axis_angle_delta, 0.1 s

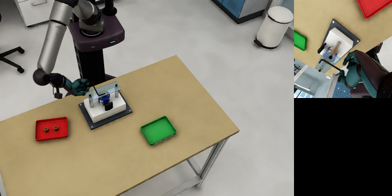R 455 -143 155, -2 99 -10, 0 -10 -99, 7, tips 17 31 106, 18 63 108, 6 43 74, -10 40 66, -22 39 59. Base. Camera 1347 -325 1255, -52 29 -80, 43 90 5

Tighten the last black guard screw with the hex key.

position: 0.0 0.3 0.0; rotation: -0.76 0.57 0.31 0.1; gripper: 0.7; thumb: 0.0 0.0 0.0; index: 0.1 0.1 0.0; middle: 0.0 0.0 0.0; ring: 0.0 0.0 0.0; little: 0.1 0.0 0.0
base: 0.0 0.0 0.0
